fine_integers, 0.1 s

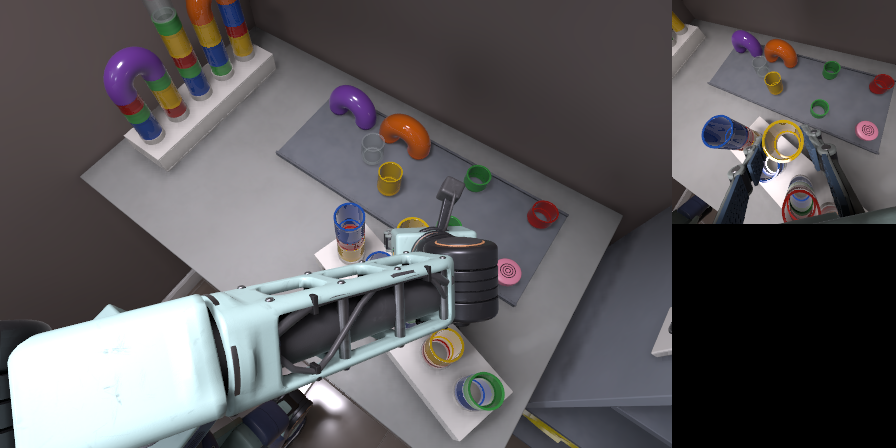R 486 -213 234, 41 31 -85, 61 -79 1, 53. Base. Camera 223 -290 827, 32 29 -90, 60 -80 -5
48614,-21293,23375,-27160,-9324,-7657,5338,0,0,0

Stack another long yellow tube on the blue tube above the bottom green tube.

47363,-21005,23405,-27036,-9381,-7622,4695,3,-5,0
